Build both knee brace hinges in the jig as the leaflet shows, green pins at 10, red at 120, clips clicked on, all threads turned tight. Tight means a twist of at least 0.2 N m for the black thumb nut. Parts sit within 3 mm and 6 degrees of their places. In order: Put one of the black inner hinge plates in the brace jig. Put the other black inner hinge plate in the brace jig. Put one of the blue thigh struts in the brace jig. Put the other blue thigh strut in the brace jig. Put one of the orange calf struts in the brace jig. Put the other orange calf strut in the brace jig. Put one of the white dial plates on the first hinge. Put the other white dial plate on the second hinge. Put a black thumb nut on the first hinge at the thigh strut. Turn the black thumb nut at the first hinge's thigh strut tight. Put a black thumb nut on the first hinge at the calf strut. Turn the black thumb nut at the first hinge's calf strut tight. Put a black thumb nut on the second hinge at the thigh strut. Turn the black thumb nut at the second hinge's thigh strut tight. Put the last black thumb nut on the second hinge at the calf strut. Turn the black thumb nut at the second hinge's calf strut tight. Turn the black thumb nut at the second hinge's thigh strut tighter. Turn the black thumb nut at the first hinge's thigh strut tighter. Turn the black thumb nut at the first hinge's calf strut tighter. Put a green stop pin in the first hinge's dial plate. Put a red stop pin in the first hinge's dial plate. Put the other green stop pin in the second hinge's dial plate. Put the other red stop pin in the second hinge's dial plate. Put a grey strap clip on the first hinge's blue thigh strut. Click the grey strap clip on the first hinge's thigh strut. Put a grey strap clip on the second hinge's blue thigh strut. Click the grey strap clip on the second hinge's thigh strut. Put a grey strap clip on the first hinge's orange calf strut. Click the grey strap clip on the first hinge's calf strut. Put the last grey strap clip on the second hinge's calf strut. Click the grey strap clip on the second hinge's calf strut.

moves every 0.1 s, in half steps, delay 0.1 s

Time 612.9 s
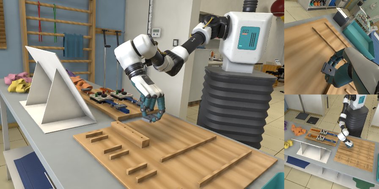C514 R511557416500600500579500439027t515525624i523567625m507568626r490541557l479541552e535520493

hold
R502496502r500502499l500501499
hold
hold
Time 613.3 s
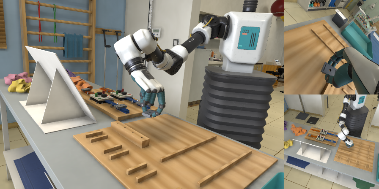C514 R511555416500600500579500439027t515525624i523567625m507568626r490542556l478542551e535519492

hold
R504496501
hold
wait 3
B497497496
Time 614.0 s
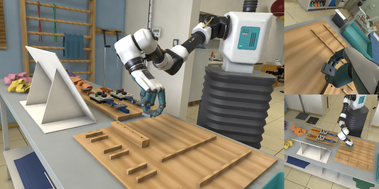C514 R511555416500600500579500439027t515525624i523567625m507568626r490543556l478542551e535519492

B492492488
B485486479
B480481471
B474476464
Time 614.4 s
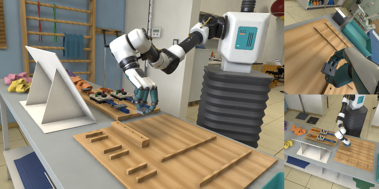C514 R504555425500600500577500436027t515525624i523567625m507568626r490543556l478542551e531519499

B471472459
B468470455
B466468451
B466468451
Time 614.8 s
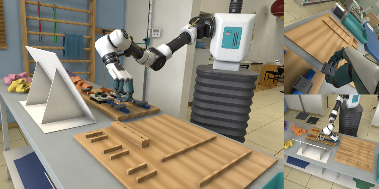C514 R482555457500600500568500427027t515525624i523567625m507568626r490543556l478542551e519519525

B466469453
B468471456
B472474460
B477478466
